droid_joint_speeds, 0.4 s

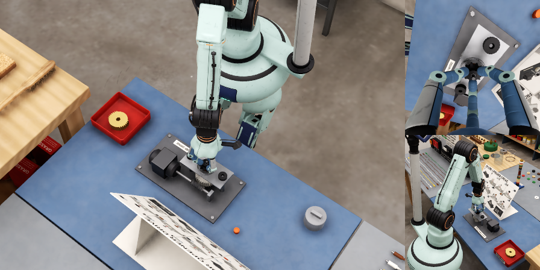R joints -24 25 125 -7 22 30, 344 160 119, 1 1 -100, 100 0 1, 19, tips 0 -16 146, 16 10 146, -15 10 145. Torso joints 282. Base. Camera 1095 720 1711, -43 -33 -84, -60 80 0

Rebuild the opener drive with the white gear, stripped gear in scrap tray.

[0.00, 0.00, 0.00, 0.00, 0.00, 0.00, 0.85, 0.000, -0.025, 0.007, 0.030, 0.015, 0.011, -0.027, 0.014, 0.011, 0.000, 0.000, 0.000, 0.000]
